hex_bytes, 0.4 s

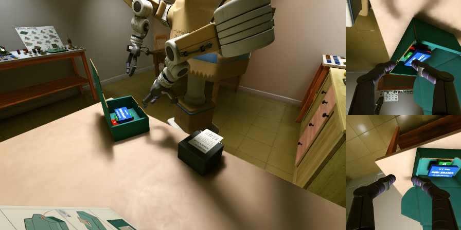R -228 278 846, -31 94 -17, 49 0 -87, 29, tips 0 -23 146, 0 22 146. L -96 337 612, -48 81 34, -58 -1 -81, 29, tips 0 23 146, 0 -23 146. Base. Camera 465, 1 54 84, 100 -2 0

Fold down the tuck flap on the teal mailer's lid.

5D99447027166784DEC5180080080080080080074180891195F6EBB2CC3E800800800800800800800800800
